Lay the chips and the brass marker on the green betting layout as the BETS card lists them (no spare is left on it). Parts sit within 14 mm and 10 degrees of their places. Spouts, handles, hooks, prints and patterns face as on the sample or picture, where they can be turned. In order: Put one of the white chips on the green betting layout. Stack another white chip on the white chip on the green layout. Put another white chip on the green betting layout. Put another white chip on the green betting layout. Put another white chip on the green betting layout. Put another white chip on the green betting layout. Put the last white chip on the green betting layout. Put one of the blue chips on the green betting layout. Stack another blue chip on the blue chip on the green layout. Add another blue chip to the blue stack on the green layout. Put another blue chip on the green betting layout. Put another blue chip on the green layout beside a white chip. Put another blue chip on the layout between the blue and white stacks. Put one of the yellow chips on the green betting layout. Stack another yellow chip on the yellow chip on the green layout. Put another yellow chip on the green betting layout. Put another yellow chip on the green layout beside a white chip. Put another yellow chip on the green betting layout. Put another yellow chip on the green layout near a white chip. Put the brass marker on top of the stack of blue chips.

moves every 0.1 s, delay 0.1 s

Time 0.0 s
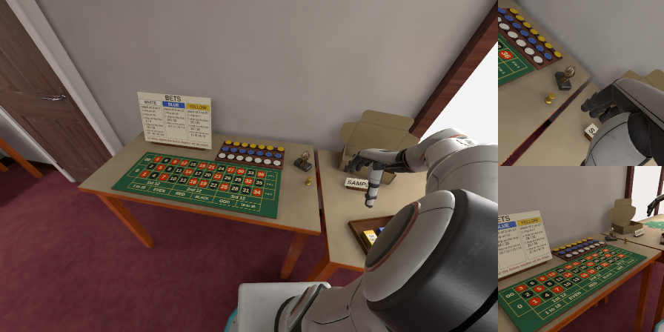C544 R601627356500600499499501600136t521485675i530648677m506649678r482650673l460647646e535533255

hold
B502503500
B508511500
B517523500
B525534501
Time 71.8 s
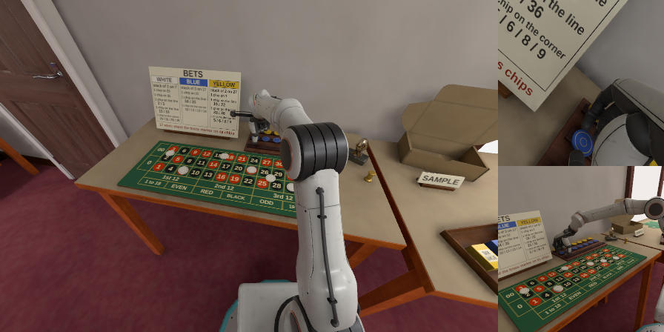C544 R509640447500600500506500600020t524537655i524595657m509562605r486557594l470556584e529553313

Rt500502499i500498498m500500497r500501497l501500498
Rm500499495r500500496l501500496
Rt501504499i501496499r500500496
R500498499m500500495r500500496l501501496
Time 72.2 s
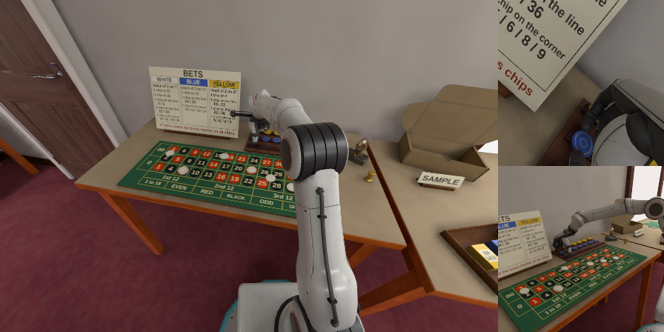C544 R509640447500600500506500600019t524537655i524594656m509562603r486557591l470556582e529553313

R500497499m500500495r500500496l500501497
R501495499i500497499r500501496l500501497
R501492498m500500496r500501496l500501497
R499489497500501500500t500504499m500501497
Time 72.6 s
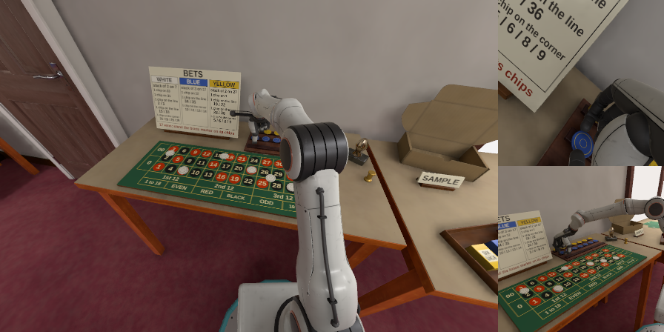C544 R509639447500600500506500600018t524538655i525593656m509561596r486557586l470557578e529553313

R495485491500502500500r500502498
R490484484500503500500
R485485474500503500500
R479489466499504500500
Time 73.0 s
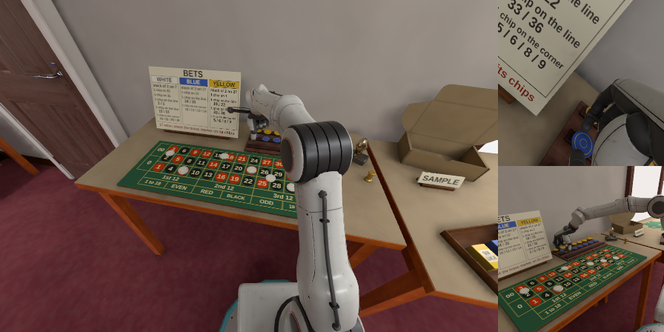C544 R507633443500600501509499600018t524538655i524593656m509562594r486559583l470558576e528550309

R476493461499505500500
R474497460500505500500
R473499458499505500500
R474499458499505500500
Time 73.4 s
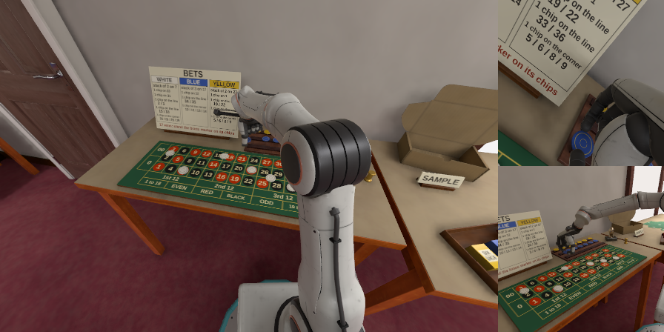C544 R497630428500600501516499599018t524538655i524593656m509562594r486559583l470558576e526543297

R474500458499505500500
R473501458499505500500
R474503460498505500500
R477506463498505500500
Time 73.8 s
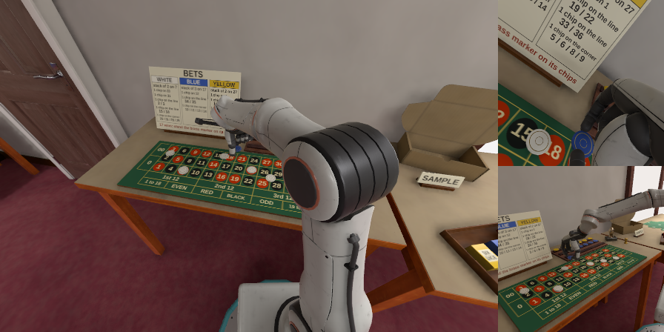C544 R485630410500600502524498597018t524538655i524593656m509562594r486559583l470558576e525538285

R481511469498504500500
R485514476499503500500
R491516485499502500500
R495515492499502500500
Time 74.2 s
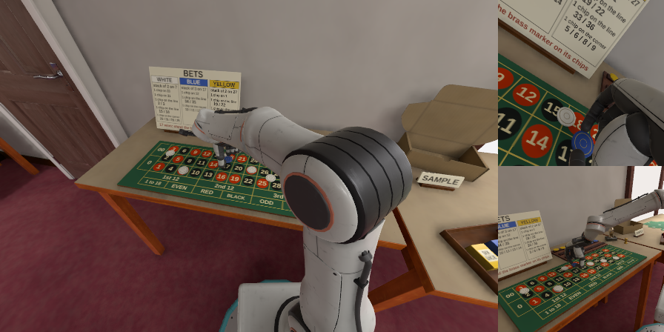C544 R476635397500600501530499595018t524538655i524593656m509562594r486559583l470558576e524537280

R499511497
R500507498499500501500
R501502499
hold
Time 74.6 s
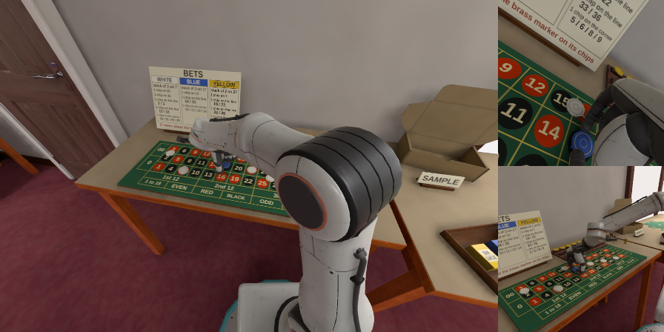C544 R475640395500600500531500595018t524538655i524593656m509562594r486559583l470558576e523538281

hold
R501500499t501502499i500499500
Rt500501500i500499500
Rt500499500i500501500
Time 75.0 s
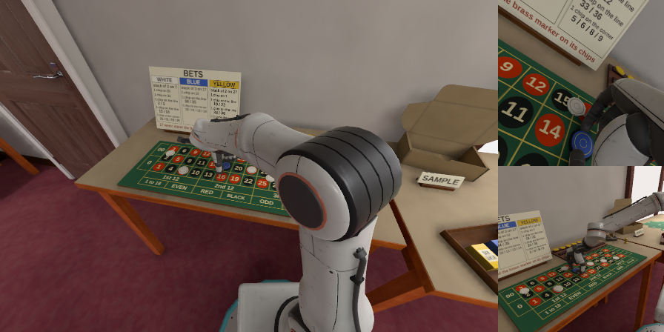C544 R475640395500600500531500595018t524538655i524593657m509562594r486559583l470558576e523538281

R501497500t500498500i500502500
R502493500t500497500i500503500
R503488501500499500500t499495500i499505500m500500502r500499502l500499502
R508482506500497500500t499495500i499506500m500499507r500498506
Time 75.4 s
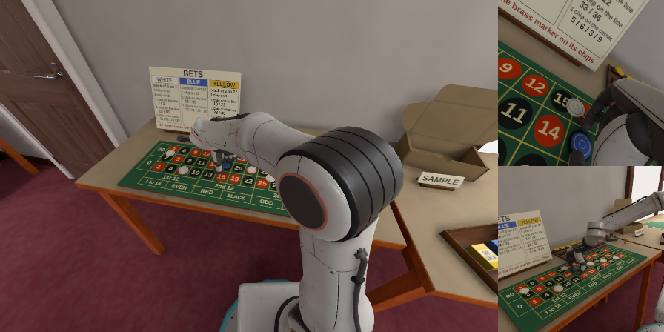C544 R475639395500600500531500595022t524536655i524596657m509562594r486559583l470558576e523538281

R514480513500496500500m500500508r500499506l500499502
R523482522500495500500m500500508r500499506l500499502
R531487530500494500500i500501500l500500502
R537492535501493500500m500500503r499500503l500500502
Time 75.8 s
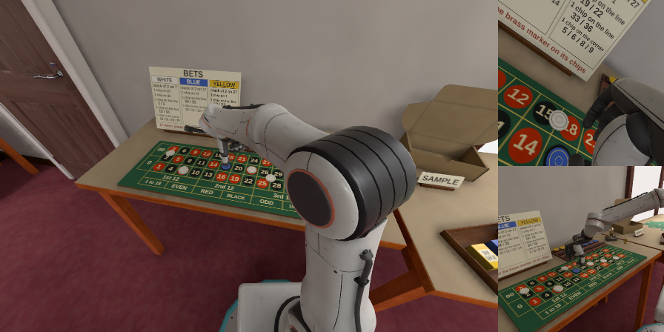C544 R482632403500600499525500597028t523532655i523601657m509562603r486557591l469556579e525537281

R539496538501492500500r499500502l501500502
R540498538501492500500m500500501l501500502
R540498539501493500500r500500501l500500502
R540499538501493500500l500500503
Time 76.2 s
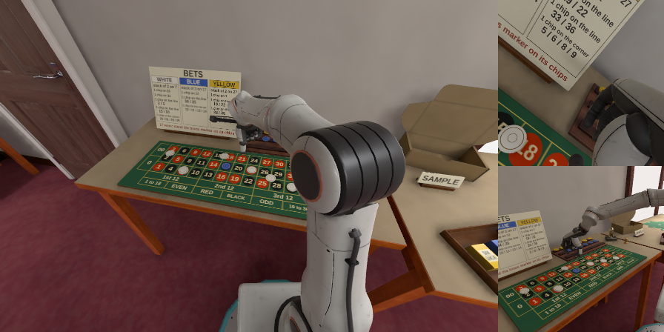C544 R499630419500600499513501599029t523531655i523601657m509562605r486557593l470556581e528539289

R539500538501493500500
R538501537502493500500
R535502534502493500500l501499501
R529505528501494500500
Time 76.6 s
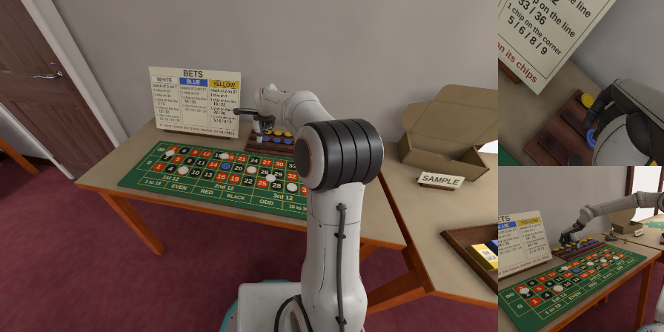C544 R515631435500600499501501600029t523531655i523602657m509562605r486557594l469556584e532544300

R522508521501496501500
R513510512502498501500
R506509505502499500500
R501505500
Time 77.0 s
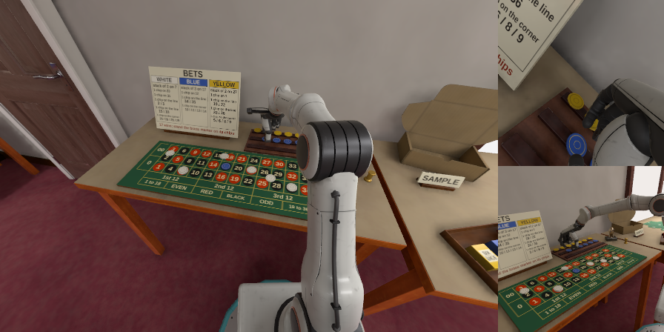C544 R523635443500600500496500600029t523531655i523602657m509562605r486557594l470555584e535549309

hold
R500499499500500500500
hold
hold
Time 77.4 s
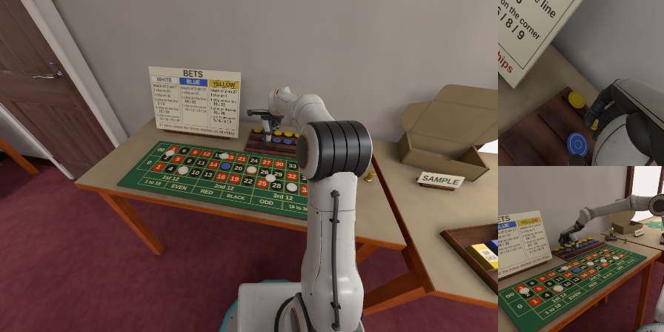C544 R523636444500600500495500600029t523531655i523602657m509562605r486557594l470555584e535549309

R500505499
R499510499
R499510499
R500505499
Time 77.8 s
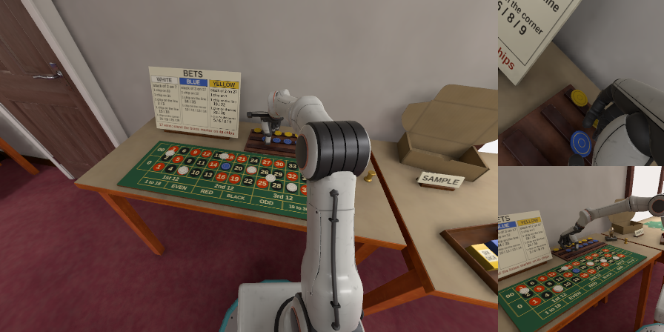C544 R523639444500600500495500600029t523531655i523602657m509562605r486557594l470555584e535550310

hold
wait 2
Rt501505500i501494500
Rt501511500i501489500
Rt500503499i500497499r500500499
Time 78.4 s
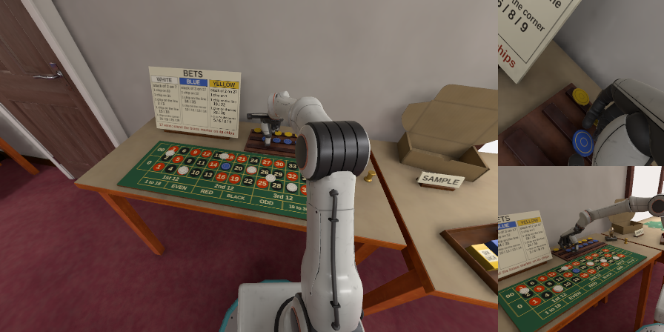C544 R523640444500600500495500600027t523532655i523600657m509562605r486557594l470555584e535550310

Rt500504499i500497499m500500496r500500496l500501497
Rl501501496
Rm500500495r500500496
Rm500500495r500500496l501501497
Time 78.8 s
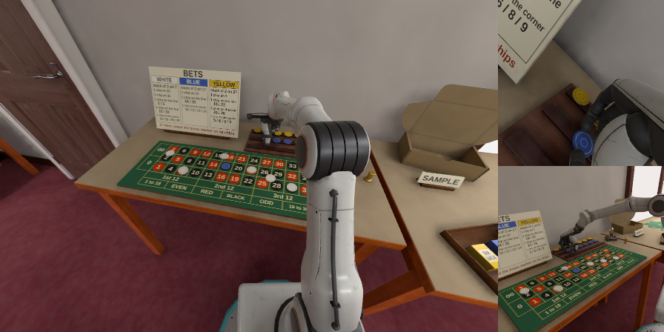C544 R523639444500600500495500600018t524539654i524594656m509562602r486557591l470556582e535550310

Rt500502499i500497499r500500496l500501497
R501498499m500500496r500501496l500501497
R501497499t501503499m500501497l500501497
R500494499m500501497r500502498
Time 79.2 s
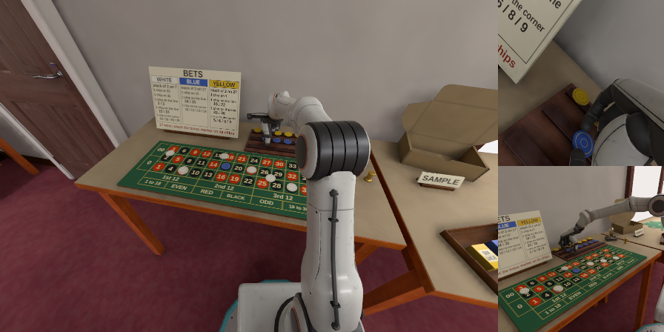C544 R523639444500600500495500600018t524539654i524594656m509562597r486557586l470557578e535550310

R499490498r500502498
R496486494500501500500
R490483488500503500500i501497499m500500499
R481483480500503500500
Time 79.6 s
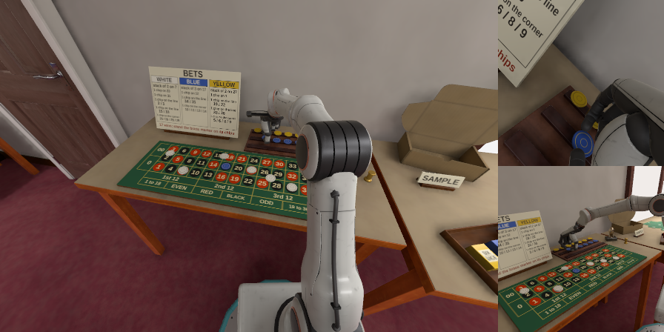C544 R522636443500600500496500600018t524539654i524594656m509563594r486559584l469558576e535549308

R473487472500504500500
R468492466500505500500
R465496462500505500500
R464498461499505500500
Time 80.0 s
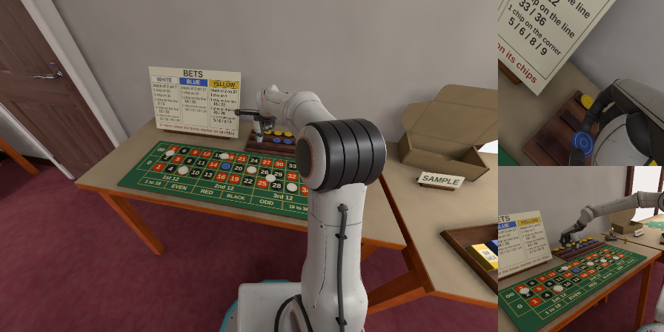C544 R511631432499600501502499600018t524539654i525594656m509563593r486559584l469558576e532543298

R464499462499505500500
R463500462499505500500
R463500461499505500500
R464501462499505500500
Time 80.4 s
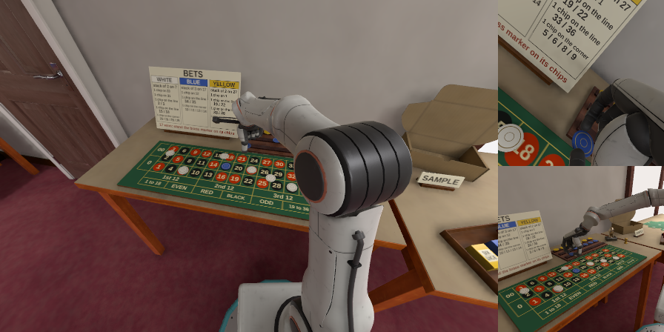C544 R495630416500600501511499599018t524539654i525594656m509563593r486559583l469558576e529538286

R465503463499504500500
R470507468498504500500
R475510474498503500500
R482513481499503500500
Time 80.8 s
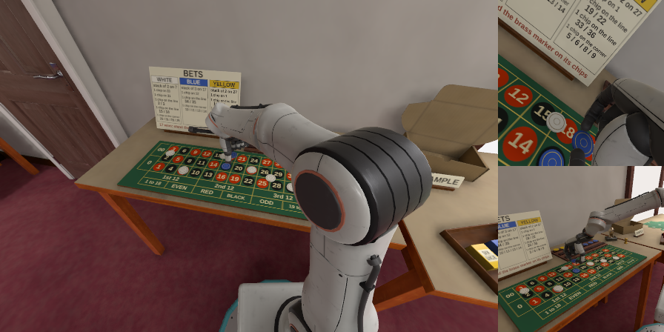C544 R481632401500600501518499598018t524539654i525594656m509563593r486559583l469558576e527536279

R490514488
R496514494499501501500
R499510497
R500505499
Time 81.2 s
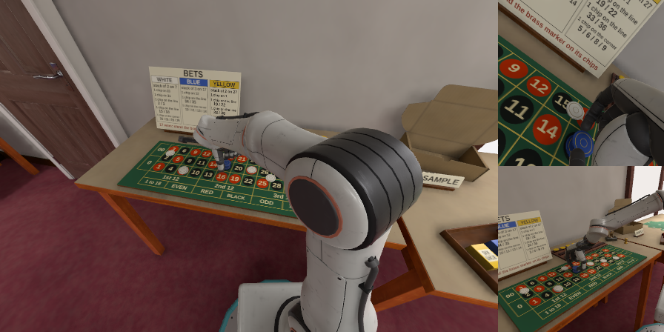C544 R475638395500600501521499598018t524539654i525594656m509563593r486559583l469558576e525537279

hold
hold
hold
R501499499t500502500i500498500
Rt500501500i500499500
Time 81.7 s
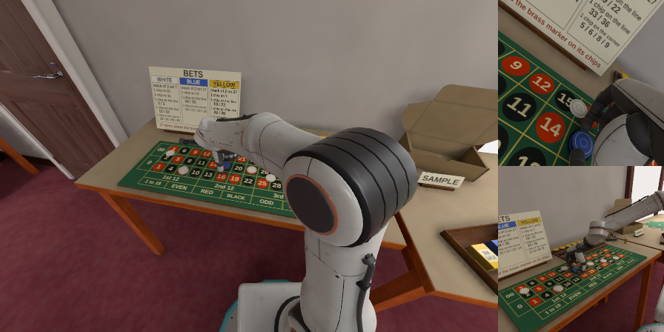C544 R475639395500600500521500598018t524539654i525594656m509563593r486559583l469558576e525537280

Rt500499500i500501500
R501498499t500498500i500502500
R502494500t500497500i500503500
R503489501t499495500i499505500m500500503r500499502l500499502
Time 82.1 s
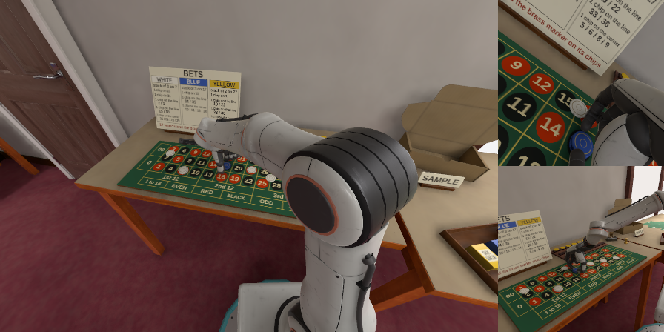C544 R475639395500600500521500598019t524538654i525595656m509563593r486559583l469558576e525537280

R509484505500499500500t499494500i499506500m500499507r500498506l500500503
R516481511500497499500i499504500m500500508r500498507l500500504
R526483518500496500500m500499507r500499506l500500504
R534489524500496500500m500500505
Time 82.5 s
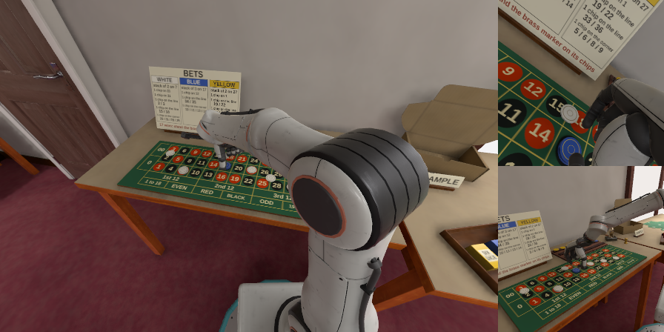C544 R478633398500600500519500598028t523532654i524601657m509562600r486557589l469558579e526536279

R540493528500496500500r500500503l500500502
R542496530500496500500m500500502l500499502
R544498531501495500500
R544499530501495500500l501499501
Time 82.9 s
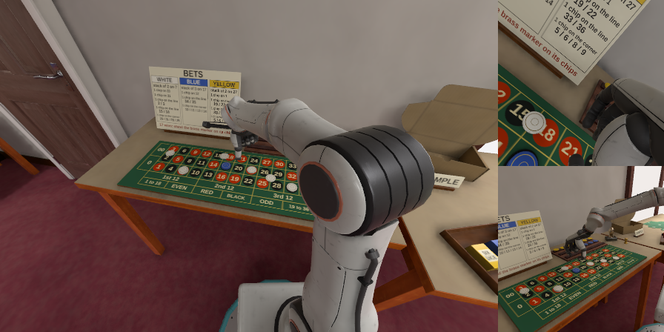C544 R494630409500600499512501599029t523531655i523601657m509562605r486557593l469557582e529537283

R544499530501496500500l501499501
R542499530501496500500l501499501
R543499530501496500500l501499501
R543499531502496500500
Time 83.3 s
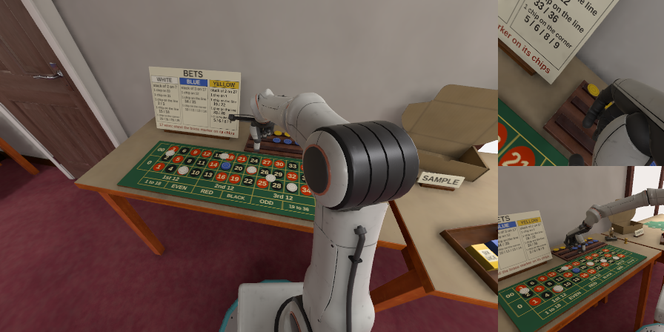C544 R512630423500600499505501600029t523531655i523601657m509562605r486557594l470556584e533540291

R540501529502496499500
R537503526501496499500
R532505522501496500500
R525507517501497500500
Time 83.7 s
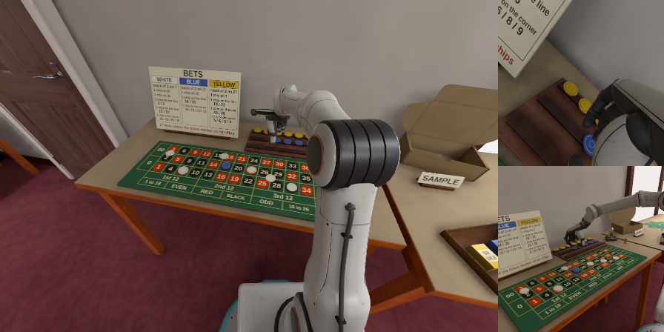C544 R530631435500600499498501600029t523531655i523601657m509562605r486557594l470555584e537544301

R514509509
R505509503
R501505500501500500500
hold
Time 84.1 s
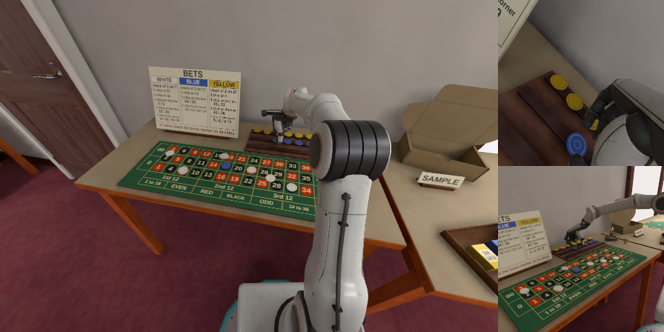C544 R537635440500600499495501600029t523531655i523601657m509562605r486557594l470555584e540548307

hold
hold
R499505499
R499510499
